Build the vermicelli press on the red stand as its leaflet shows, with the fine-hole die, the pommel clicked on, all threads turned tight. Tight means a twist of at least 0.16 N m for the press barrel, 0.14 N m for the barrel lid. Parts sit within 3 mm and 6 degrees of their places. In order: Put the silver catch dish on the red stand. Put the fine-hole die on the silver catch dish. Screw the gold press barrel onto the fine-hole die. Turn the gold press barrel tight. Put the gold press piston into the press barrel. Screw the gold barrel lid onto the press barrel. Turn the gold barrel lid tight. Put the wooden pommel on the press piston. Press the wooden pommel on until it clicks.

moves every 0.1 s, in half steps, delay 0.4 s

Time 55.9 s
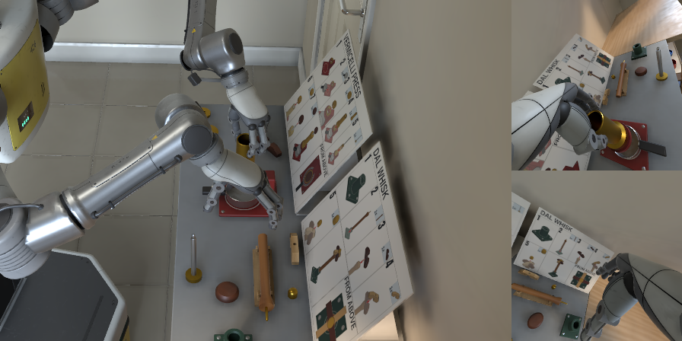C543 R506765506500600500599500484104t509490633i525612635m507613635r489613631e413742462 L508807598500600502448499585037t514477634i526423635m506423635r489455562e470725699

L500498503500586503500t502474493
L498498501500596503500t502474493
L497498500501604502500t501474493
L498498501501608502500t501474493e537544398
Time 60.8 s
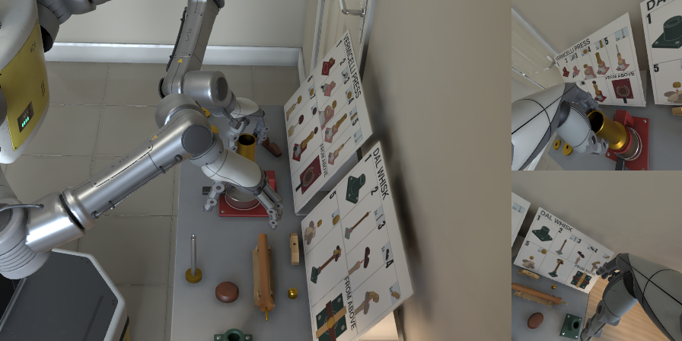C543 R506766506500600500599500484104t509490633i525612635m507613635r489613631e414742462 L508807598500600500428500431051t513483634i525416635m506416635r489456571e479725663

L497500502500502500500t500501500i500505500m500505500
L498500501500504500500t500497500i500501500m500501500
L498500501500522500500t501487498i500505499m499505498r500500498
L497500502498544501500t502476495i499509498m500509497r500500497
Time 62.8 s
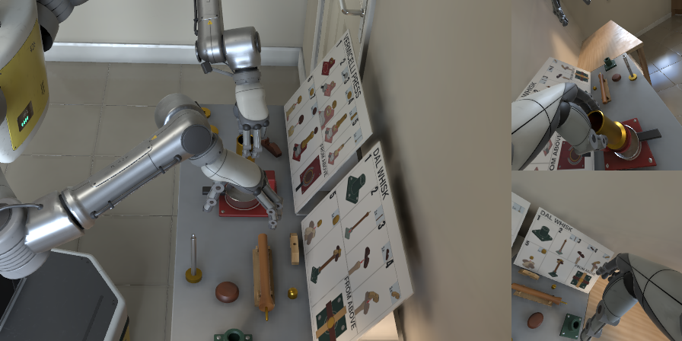C543 R506765505500600500599500484104t509490633i525612635m507613635r489613631e414742462 L508807598500600501478500597037t514477634i526424635m507424635r489454560e469717694

L498498501500604503500t502473492e538570425
L498498501501606502500t502473492
L498498501501604502500t502473493e529536394
L498498501501588502500t502474493
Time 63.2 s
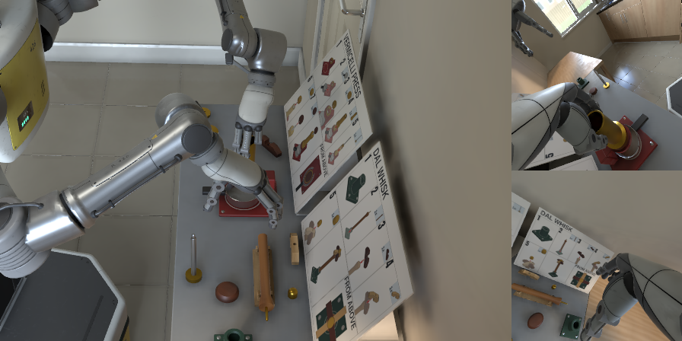C543 R506766506500600500599500484104t509490633i525612635m507613635r489613631e414742462 L508807598501600500547500588037t514477634i526423635m507423636r489454560e476738692

L497498500503566500500t502474493m500514495
L497498502503536500500t502474493
Lt502473493i498515497m500512496
Lt502473493m500511496
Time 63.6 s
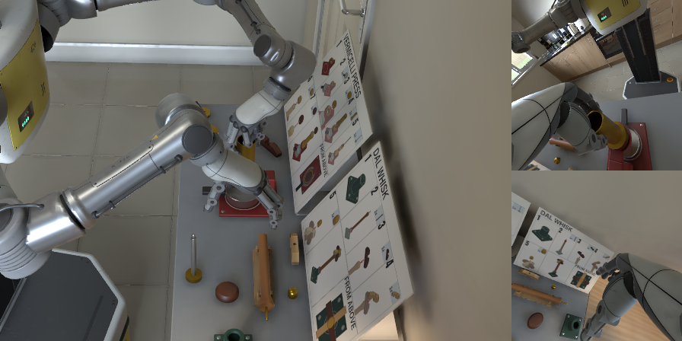C543 R506766506500600500599500484104t509490633i525612635m507613635r489613631e414742462 L509807598500600499589501545038t514477634i526423635m506423636r489454560e481746675

Lt502473493
L495498507502506499500t502473493
L495498507502516499500t502473493
L495498507503526500500t502473493e503500465
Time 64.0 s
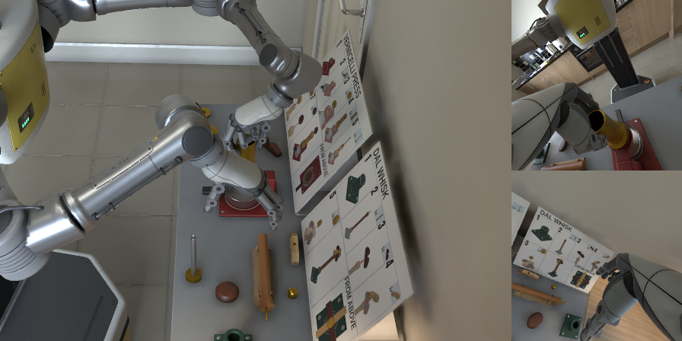C543 R506766505500600500599500484104t509490633i525612635m507613635r489613631e413742462 L509807597500600499595501531037t514477634i525422636m506425635r489454560e482747670

L496498508503530500500t502473492m501510496
L496498508502528499500t501473492i500515496
L497498510502518499500t501473493m501509497
L497498512t501474493
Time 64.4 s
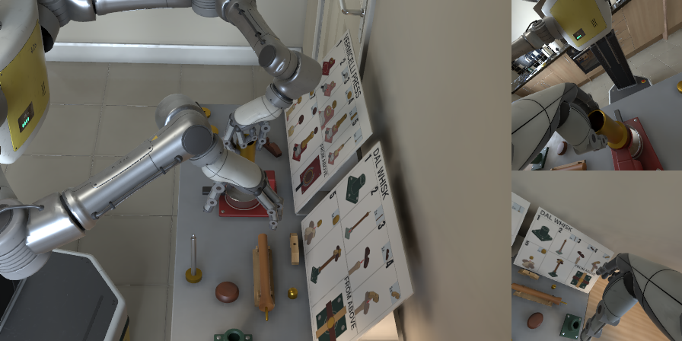C543 R506766505500600500599500484104t509490633i525612635m507613635r489613631e413742462 L509807597500600499598500522037t514477634i524422636m505426635r489454560e483747668

Lt501474493i499516496m501507497
Lt501474493
Lt500483496i500510498m501505498
Lt500496500i500502500m500501500
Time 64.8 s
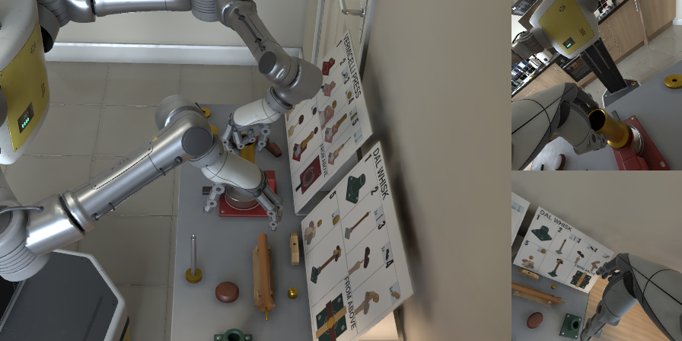C543 R506766505500600500599500484104t509490633i525612635m507613635r489613631e413742462 L508807596500600499600500510035t514476634i525422635m506427635r489454560e483747665

L497496512503504500500t500501500i500499500m500499500
hold
L497494510t500499500i500499500
L499482506500502500500t500499500i500499500m500501500
L498468504t500501499i500496500m500499499
L498452504t499505499i500493500m500492499r500502504
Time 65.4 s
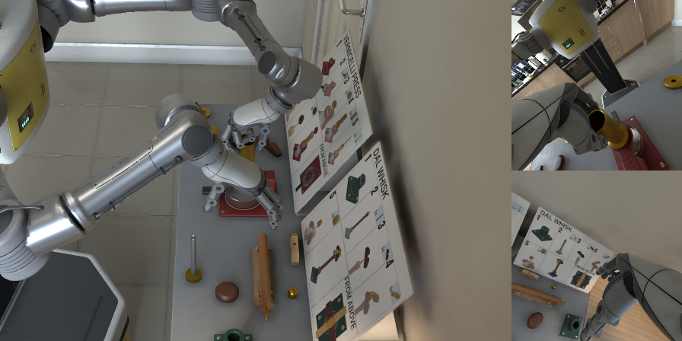C543 R506765506500600500599500484104t509490633i525612635m507613635r489613631e414742462 L508807597500600500600500509040t514479634i525421636m506425635r489454560e483747665

L498448504t499508499i501492500m501488499r500501506
L498456501t499506500i501495500m501489500r500501507e497476487
L497470502t500502501m501495501r500501506
L498484504m501500501r500501505
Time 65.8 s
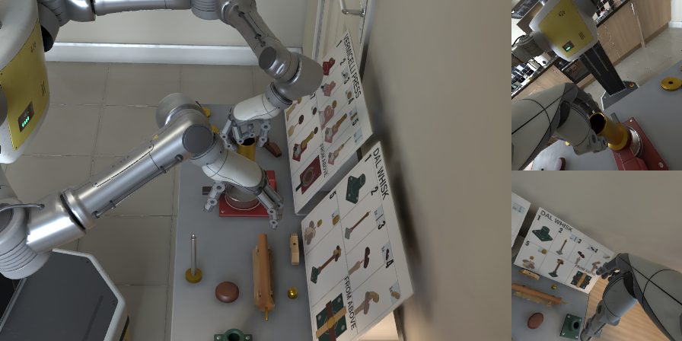C543 R506766506500600500599500484104t509490633i525612635m507613635r489613631e414742462 L508803598500600500600500508044t513481634i525418636m505422635r489454560e482744665

Lt500499500r500501504
Lm500501500
hold
hold
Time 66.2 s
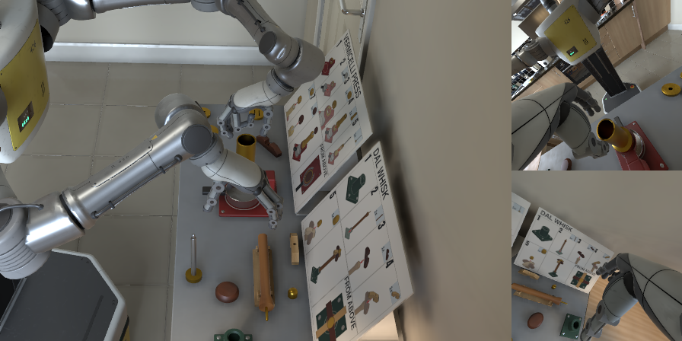C543 R506766505500600500599500484104t509490633i525612635m507613635r489613631e413742462 L508795598500600500600500508059t512487634i525412636m506411635r489456568e482740664

Ri498500500m499490500r500496501
Ri495500500m498463491r499475498
Ri493500500m499441467r499439478
Ri494500499m501449450r500437450
Rm501473460r502460445
Rr502489462
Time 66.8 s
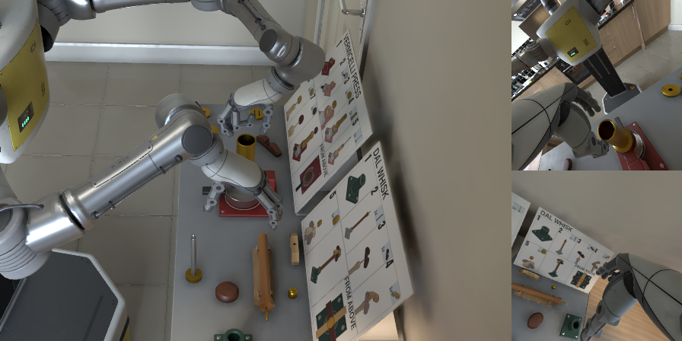C543 R506765506500600500599500484103t509490633i524612635m506607635r489611632e413742462 L508794598500600500600500508058t513486634i526412636m507412636r489456571e482740664

Rm501498493r501501487 L498498501
Rm501499494r500500495
R495502507t500504501i499501500r500500498 L495500507500496500500t500502500i500498500m500498500
R487518515500498500500t501508501i499497500m500500498 L489504521500484500500t499506500i500494500m500494500
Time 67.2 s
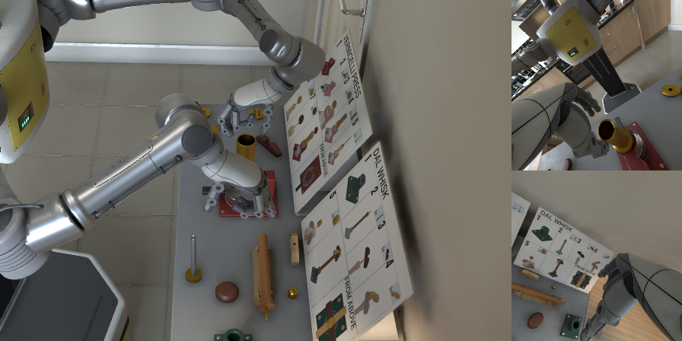C543 R506765506500600500599500484072t509490633i517608636m506548587r489543580e413742462 L508794598500600500600500508058t513486634i526412636m507412636r489456571e482740664

R475536530500496500500t502510501i500493500 L482510539500468500500
R462556545500492500500t502511500i500490500 L476516560500452500500
R455570556500490500500t501509500i500490500 L470520575500440500500e473496625
R450578559500490500500t502509500i500490500 L465520581497434500500e461490635
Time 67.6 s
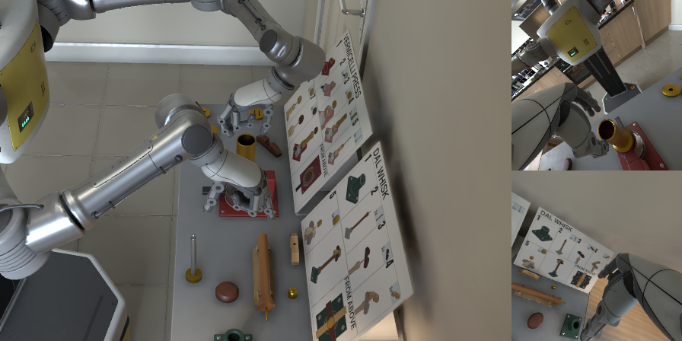C543 R506766506500600500599500484069t509492634i516608636m507547580r489543571e413743462 L508795598500600500599500510059t512487634i526411636m507411636r489456571e482740667

R449580561500490500500t502509500i500490500 L465522581497430500500
R450582559500490500500t502510500i500491500 L465524581498430501500
R452580558501490502500t502509500i500490500 L466528580498430501500
R452578555501490502500t502509500i500490500 L468532576498430501500e426488606
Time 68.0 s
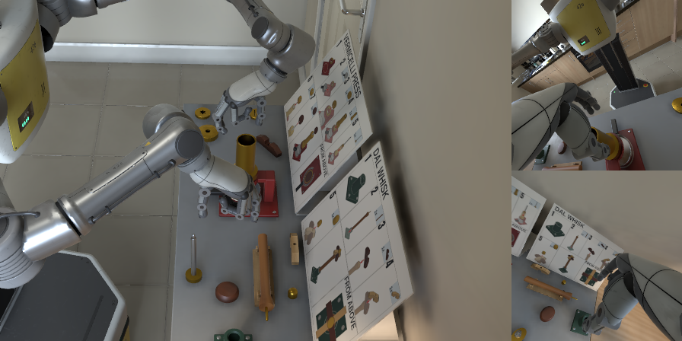C543 R498779515500600500599500490050t511505634i516596636m507547580r489543571e410748459 L503799611500600501589499545069t512492634i526406636m507406636r489456571e476739692

R455570550500492500500t501508500i500489500 L468536573498430501500e423484593
R467552539500494500500t501507500i500493500 L470540569500432500500
R479532524501494502500t501508500i500494499 L472548565499432498500
R490516510t500503499i501491498 L474554561499430498500
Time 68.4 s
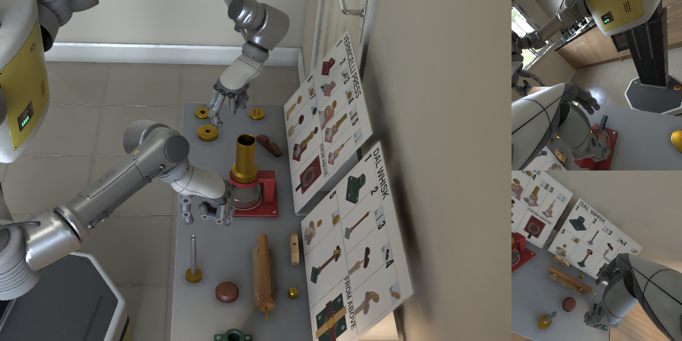C543 R488797528500600500600500497033t513516634i516584636m507547580r489543571e410755459 L496804627500600501556499583069t512492634i526406636m507406636r489456571e462737718

Rt500499500i500498500 L474558558499430498500
Rt500501500 L475560553499434498500
R497498500i499500500 L476562547499436498500
Rt502517496i502485495m500500498r500500498 L478564543499436498500
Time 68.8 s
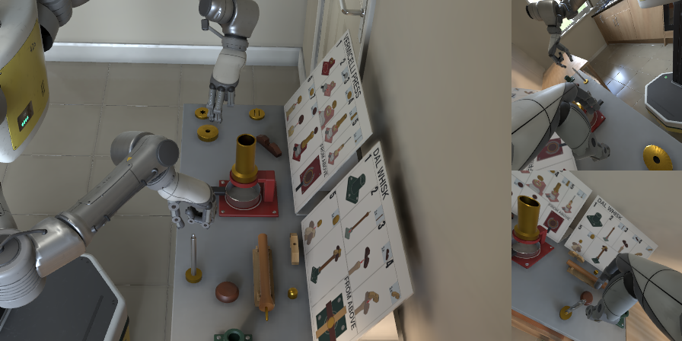C543 R482807535500600500600500501019t514525634i517574635m507547580r489543571e411759459 L491814641500600501508499600069t512492634i526406636m507406636r489456571e445735734

Rt500501500i499500500m499500500r500500501 L480562539499442498500
Rt500499501i499504501m500500501r500500501 L483548531499454498500
Rt499494502m500500501r500500501 L489532521500468497500
L495516509500484497500
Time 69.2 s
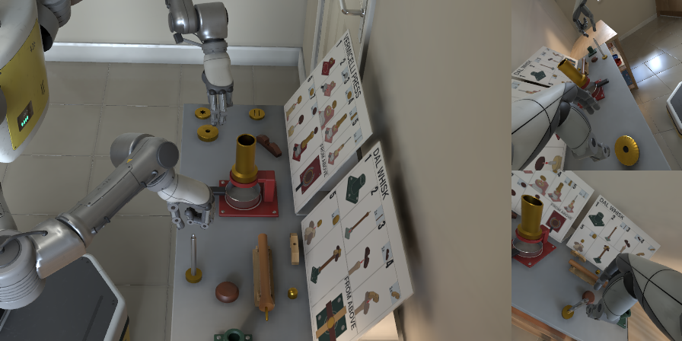C543 R482807535500600500600500502016t515527634i517571635m507547580r489543571e411759459 L486827652499600501461499592069t512492634i526406636m507406636r489456571e433740744

hold
L499500498
hold
R497502500
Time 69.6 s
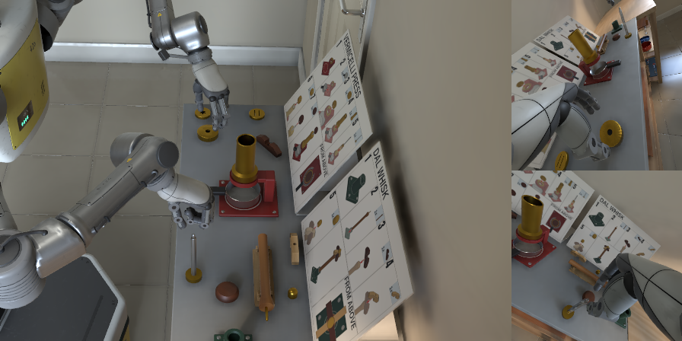C543 R482807535500600500600500502014t515529634i516571635m507547581r489543572e411759459 L483836658500600500435500576069t512492634i526406636m507406636r489456571e429748747

R497520500
R499538498
R499546498
R497546500
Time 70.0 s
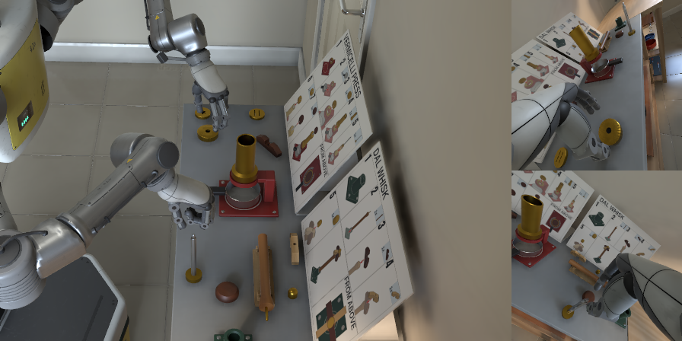C543 R482808535500600500600500501014t515529634i516572635m507547580r489543571e411759459 L484836658500600500435500576069t512492634i526406636m507406636r489456571e429748747

R497542500
R497532500
R497518500
hold
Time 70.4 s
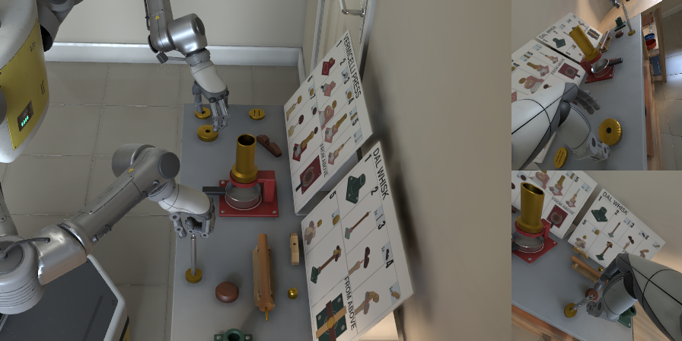C543 R482817535500600500600500501014t515529634i516572635m507547580r489543571e411764459 L484836658500600500435500576069t512492634i526406636m507406636r489456571e429748747

hold
Rt500501500
Rt501505500i500497500
Rt501506500i500495500
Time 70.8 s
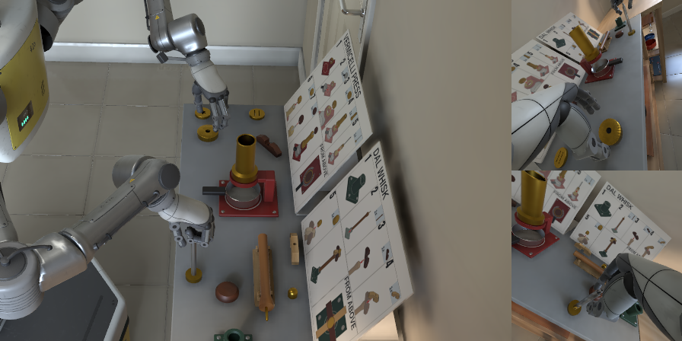C543 R482821535500600500600500502014t515529634i516572635m507547580r489543571e410767460 L484836658500600500435500576069t512492634i526406636m507406636r489456571e429748747

hold
Rt501504500i501495500
Rt501504500i501495500
Rt501504500i501495500
Rt501504500i500495500
Rt501504500i499500500
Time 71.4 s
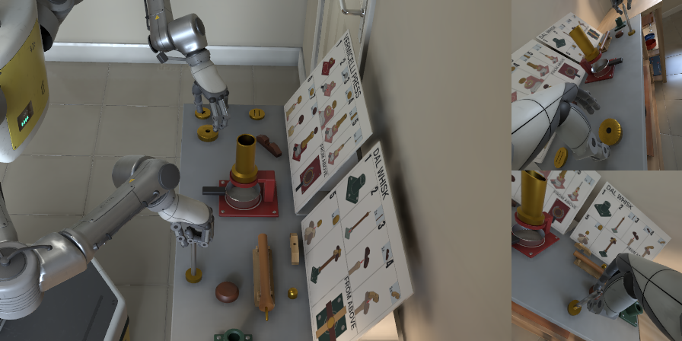C543 R482821535500600500600500501006t516534634i516567635m507547580r489543571e410766460 L484836658500600500435500576069t512492634i526406636m507406636r489456571e429748747

Rt500504498i500495498
Rt501510497i502489496m500500497r500500497
Rt501515494i503482493
Rt501516494m500500496r500500497
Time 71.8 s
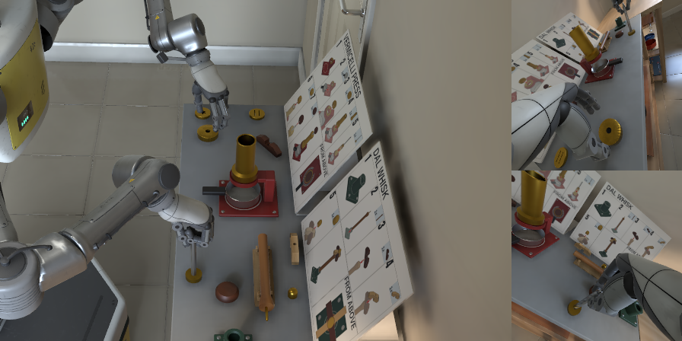C543 R482821535500600500600500501001t516538635i517564636m507547580r489543571e410766460 L484836658500600500435500576069t512492634i526406636m507406636r489456571e429748747

R498488501t501517494m500500497r500500497
R498472501t501516494m500500497r500500497
R497460500t501516495m500500497r500500497
R497458500t501516495m500500497r500501497
R497468500t501516495m500500497r500501497
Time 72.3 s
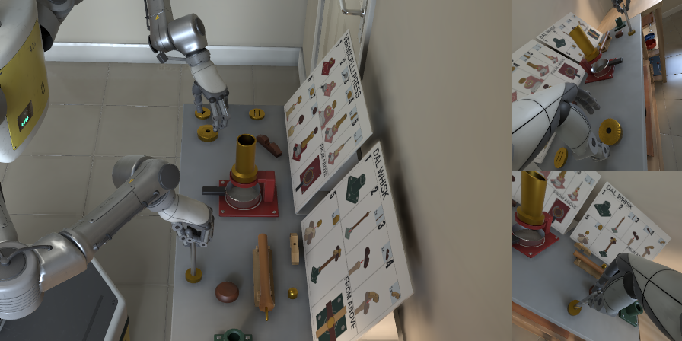C543 R482821535500600500600500501000t517539634i517562635m507547576r489543568e410766460 L484836658500600500435500576069t512492634i526406636m507406636r489456571e429748747

Rt501516494m500500497r500501497
Rt501516494m500500497r500501497
Rt501516494m500500497
Rt501516494m500500497r500501499
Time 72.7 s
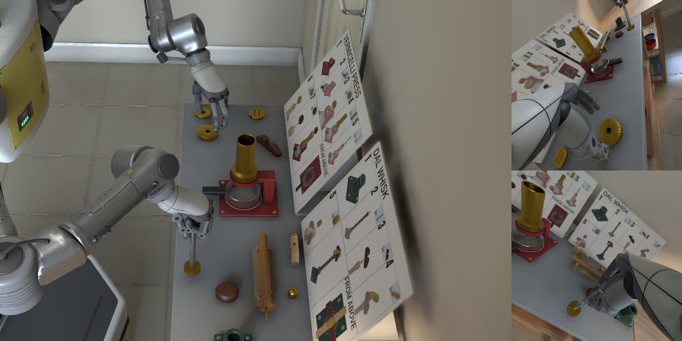C543 R482813535500600500600500501000t517539634i517562635m507548573r489544564e410762459 L484836658500600500435500576069t512492634i526406636m507406636r489456571e429748747

R501492504t501516494m500501498r500502499
R503482510t501516494
R507466522t501516494m500501499
R513448536t501516495
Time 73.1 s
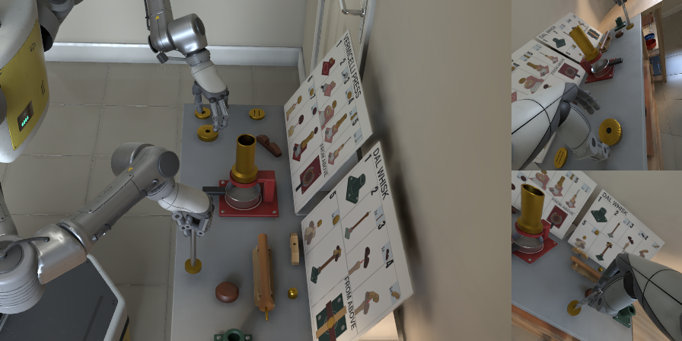C543 R482813535500600500600500501000t517539634i517562635m507548569r489545561e411762459 L484836658500600500435500576069t512492634i526406636m507406636r489456571e429748747

R520432551t501516495
R523420561t501516495
R526412566499502498500t501516494
R526410566t501516494
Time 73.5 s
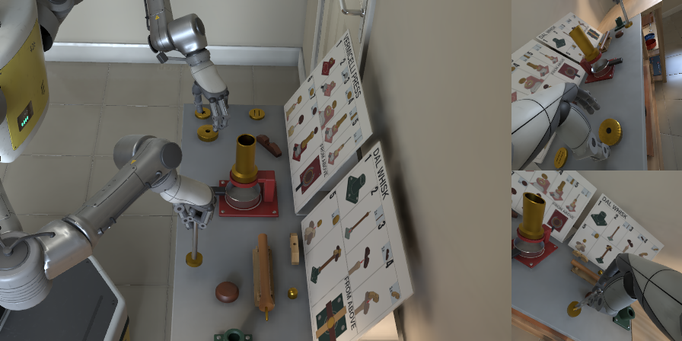C543 R484807539500600500600500502000t517539634i517562635m507549568r489547560e416760462 L484836658500600500435500576069t512492634i526406636m507406636r489456571e429748747

R525410567t501516494
R523410566t500516494
R525410567t500516494
R527414570t500516494e557460572
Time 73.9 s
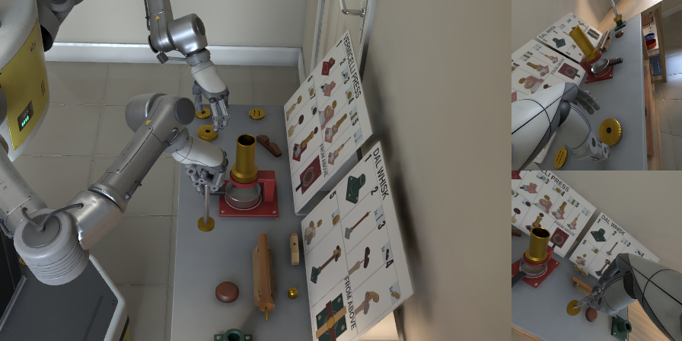C543 R490790552500600500600500500000t517539634i517562635m507549568r489547560e431753473 L484836658500600500435500576069t512492634i526406636m507406636r489456571e429748747

R529426576t500516494
R533444584t500516494
R535468590t500516494
R536492591t500516494
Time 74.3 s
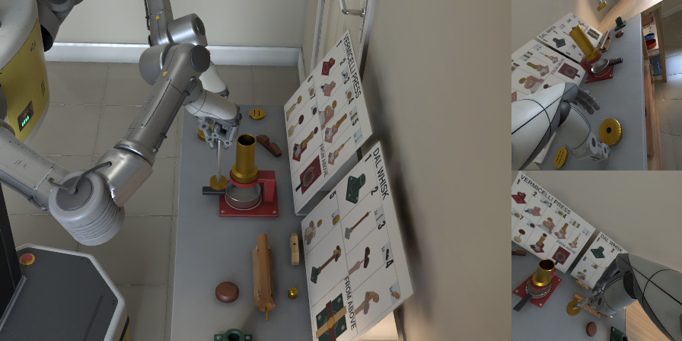C543 R496772567500600500600500500000t517539634i517562635m507549568r489547560e443743487 L484836658500600500435500576069t512492634i526406636m507406636r489456571e429748747

R533512584t500516494
R529522569t500516494
R520520548t500516494
R511516527t500516495
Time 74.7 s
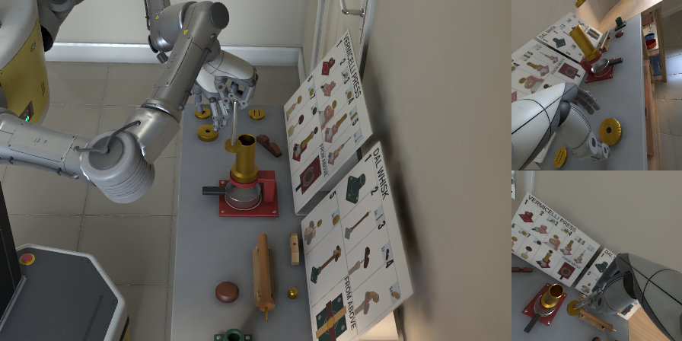C543 R503765586499600499600501501000t517539634i517562635m507549568r489547560e453737505 L484836658500600500435500576069t512492634i526406636m507406636r489456571e428748747

R501508512t500516495
R500502503t500516494
Rt500516494
Rt500516494
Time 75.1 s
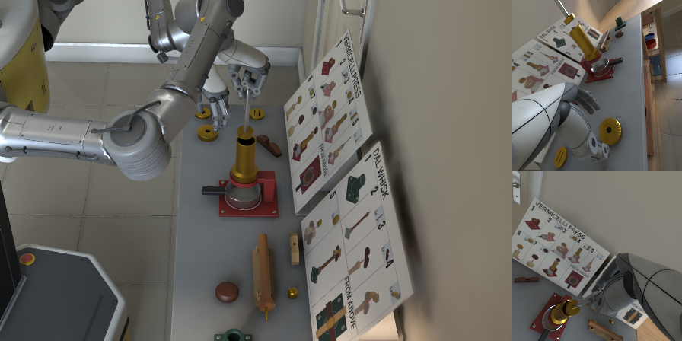C543 R509769598500600499600500501000t517539634i517562635m507549568r489547560e458738516 L484836658500600500435500576069t512492634i526406636m507406636r489456571e429748747

R496498498t500516494
Rt500516494
R496498498t500516494
R496504498t500516494
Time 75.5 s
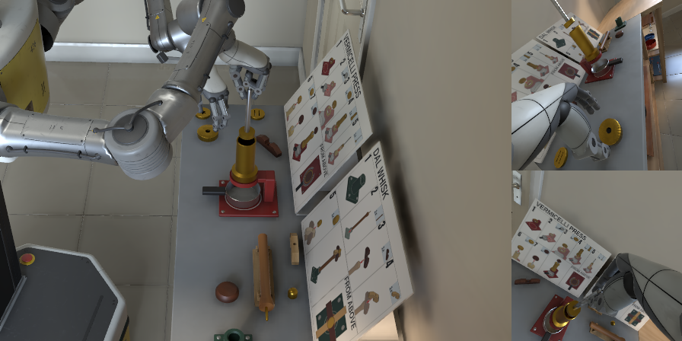C543 R509769598500600500600500501000t517539634i517562635m507549568r489547560e458738516 L484836658500600500435500576069t512492634i526406636m507406636r489456571e429748747

R496512498t500516494e504518502
R496514498t500516494
R498512497t500516494
R498510497t500516494
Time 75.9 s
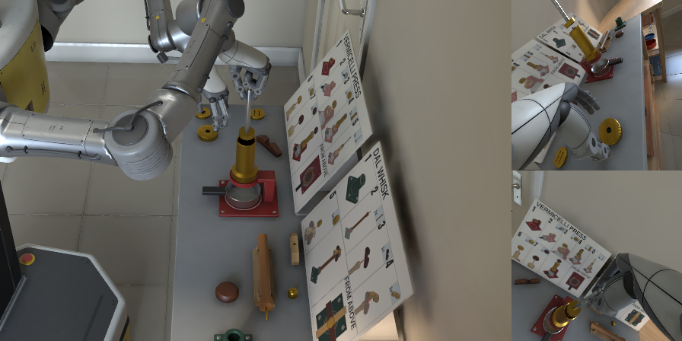C543 R509770598500600500600500501000t517539634i517562635m507549568r489547560e458739516 L484836658500600500435500576069t512492634i526406636m507406636r489456571e428748747

R496510498t499516495
Rt499516495
Rt499516494
Rt499516494
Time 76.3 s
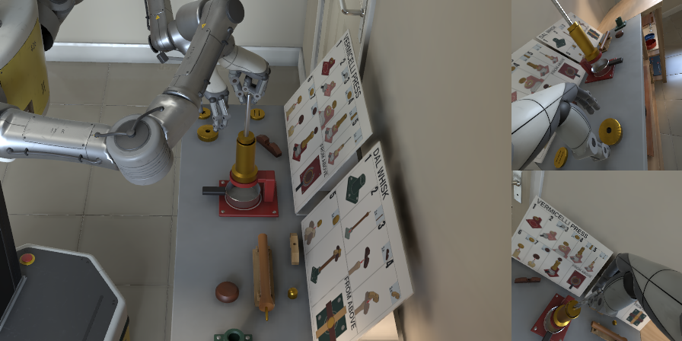C543 R509773598500600500600500501000t517539634i517562635m507549568r489547560e458741516 L484836658500600500435500576069t512492634i526406636m507406636r489456571e429748747

Rt499516494
Rt499516494
Rt499516494
R498496497t499516494
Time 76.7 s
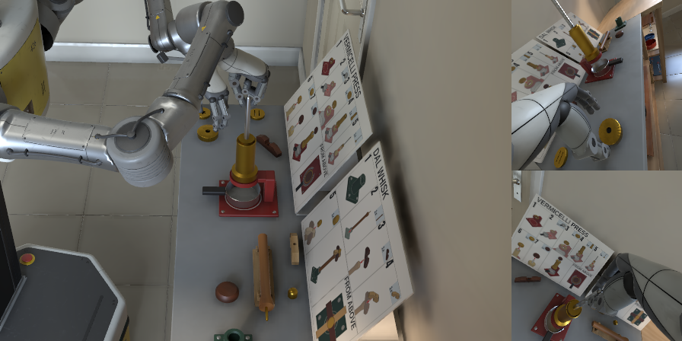C543 R508774598500600500600500501000t517539634i517562635m507549568r489547560e459742516 L484836658500600500435500576069t512492634i526406636m507406636r489456571e429748747

R496496495t499516494
Rt499516494
Rt499516494
Rt499516494
Rt499516494
R496510498t499516494
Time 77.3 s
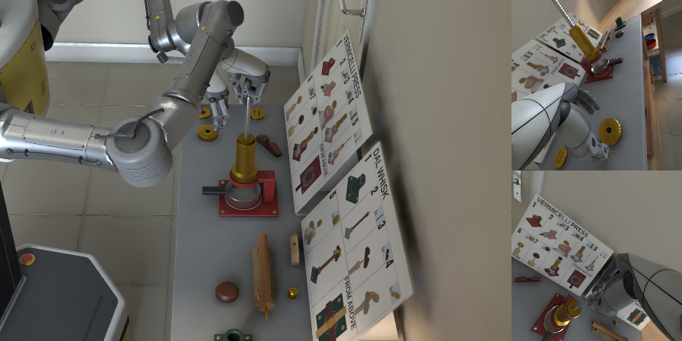C543 R508774598500600500600500501000t517539634i517562635m507549568r489547560e458742515 L484836658500600500435500576069t512492634i526406636m507406636r489456571e429748747

R498532497t499516494
R499554498t499516494
R499566498t499516494
R497568500t499516494
R496562498t499516494
R496548498t499516494e502540499
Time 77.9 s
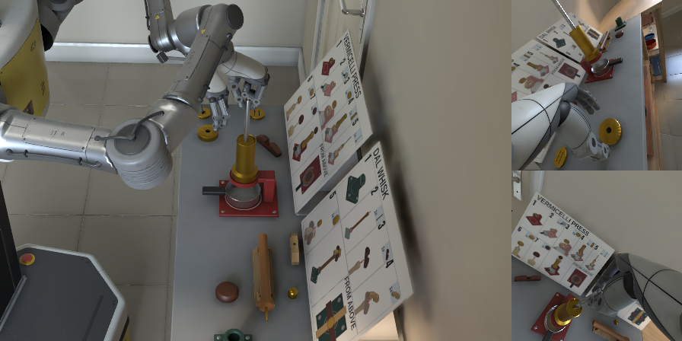C543 R508779598500600500600500501000t517539634i517562635m507549568r489547560e459745515 L484836658500600500435500576069t512492634i526406636m507406636r489456571e429748747

R498532497t499516494e502530499
R498516497t499516494
R496504498t499516494
Rt499516494
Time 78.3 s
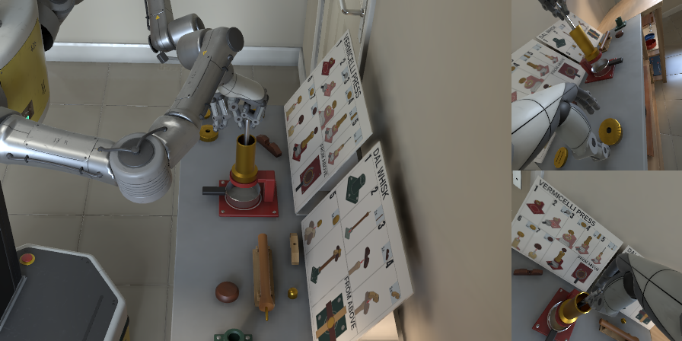C543 R509793598500600500600500501000t517539634i517562635m507549568r489547560e459753514 L484836658500600500435500576069t512492634i526406636m507406636r489456571e429748747

Rt499516494
R499500498t499515495
Rt499507498i501492498
Rt500500501i500501500
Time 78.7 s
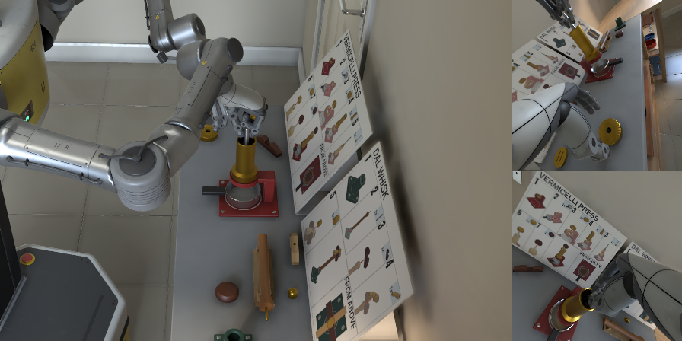C543 R508797598500600500600500501000t517539634i517562635m507549568r489547560e459755514 L484836658500600500435500576069t512492634i526406636m507406636r489456571e429748747

R499500498500502500500t500499500
Ri500501500
R499490498t500500499i500501500
R496474498t500499500i500502500
R496456498t499495500i499506500m500500501r500499501
R496444498t498490500i499509500m500499505r500498505
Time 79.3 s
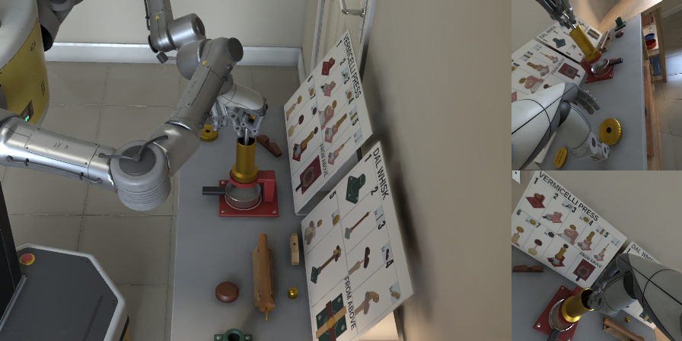C543 R509797598500600500600500500003t516537634i517563635m507549568r489547560e459755514 L484836658500600500435500576069t512492634i526406636m507406636r489456571e429748747

R499444498t499492500m500497506r500497507
R499456498m500499505r500497507
R498472497i500502500m500498505r500499506
hold
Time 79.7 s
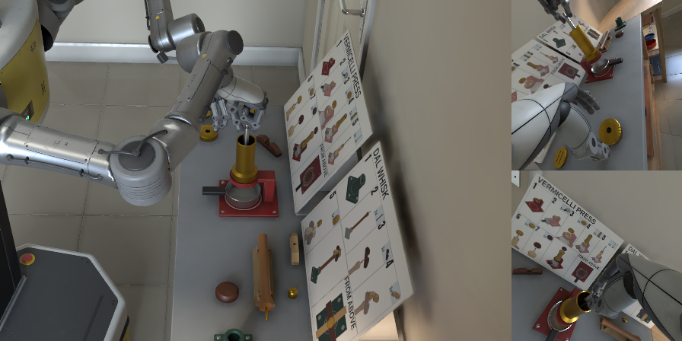C543 R508789598500600500600500500010t516532634i517569635m507549569r489546561e459750514 L484836658500600500435500576069t512492634i526406636m507406636r489456571e429748747

Rm500499504r500500503
R497498500
hold
Rm500501502
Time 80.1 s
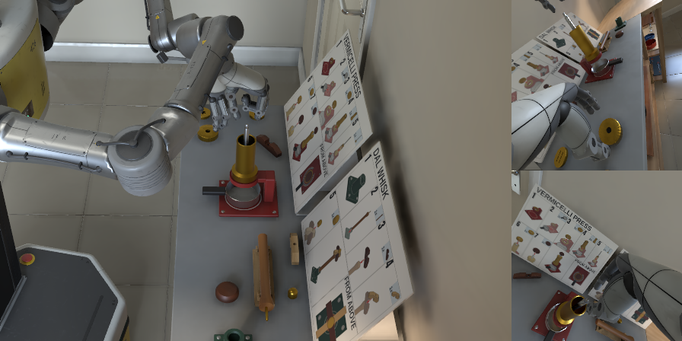C543 R509783598500600500600500500016t515528634i516574635m507546576r489544570e459747515 L484836658500600500435500576069t512492634i526406636m507406636r489456571e429748747

R495498494 L497504500
R493498475 L496522498
R489498453m499501501 L498536497
R484500428e476512440 L498540497
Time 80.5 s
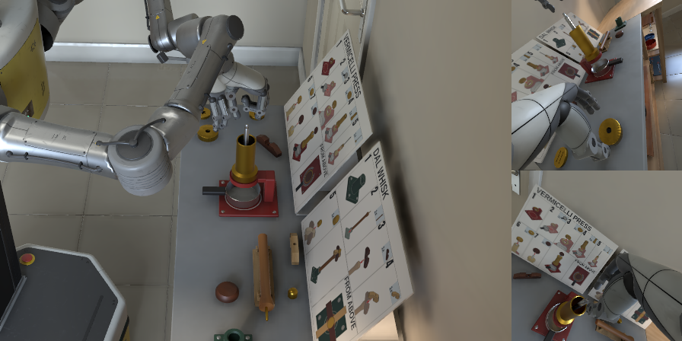C543 R509783598500600500600500500016t515528634i516574635m507546578r489543571e459746515 L484836658500600500435500576069t512492634i526406636m507406636r489456571e429748747

R481500408e465514423 L498536497
R479498395e456514415 L498528497
R477496393 L497520500
R477500393 L497510500
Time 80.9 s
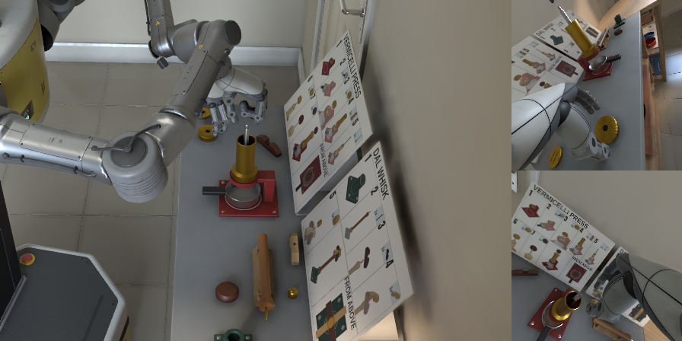C543 R507783589501600500600499500016t515528634i517574635m507547580r489543571e455747506 L484843658500600500435500576069t512492634i526406636m507406636r489456571e430753747

R477500393
R479498392
R479498392
R480498394
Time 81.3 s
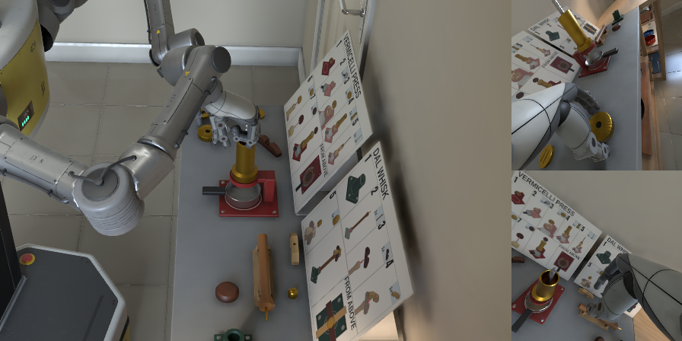C543 R503783567501600500600499500017t515528634i517574635m506547580r489543571e444749487 L483847658500600500435500576069t512492634i526406636m507406636r489456571e431757747

R477500393
R477498393
R479500392
R480498394
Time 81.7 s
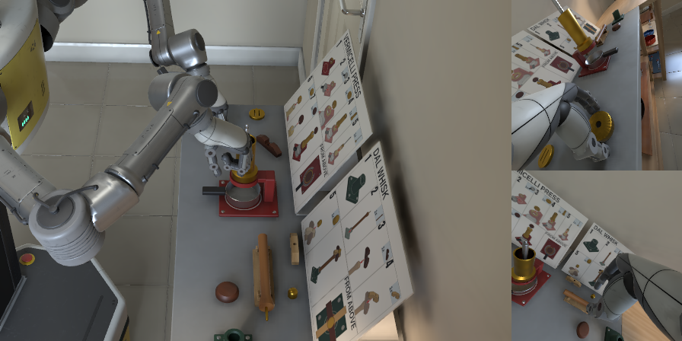C543 R499783545501600500600499500017t515528634i517574635m506547580r489543571e429749471 L484847658500600500435500576069t512492634i526406636m507406636r489456571e431757747

R479500395
R479498395
R477500393
R479498395
